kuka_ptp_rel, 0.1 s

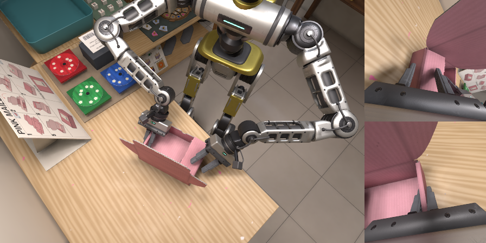R joints 76 34 -105 107 28 -69 93, 511 -110 27, 65 0 -76, 0 -100 0, 9. L joints 58 51 -78 114 37 -43 89, 506 101 81, 62 -45 -64, 0 -81 58, 49. Torso joints 413. Base. Camera 769 105 920, -41 -14 -90, -46 89 7

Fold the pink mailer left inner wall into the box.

R: PTP_REL {A1 0.03, A2 -0.02, A3 0.01, A4 0.00, A5 0.07, A6 -0.01, A7 -0.04}
R: GRIP(7.0)
L: PTP_REL {A1 0.59, A2 -1.70, A3 -0.42, A4 -0.04, A5 -1.70, A6 -3.69, A7 0.09}
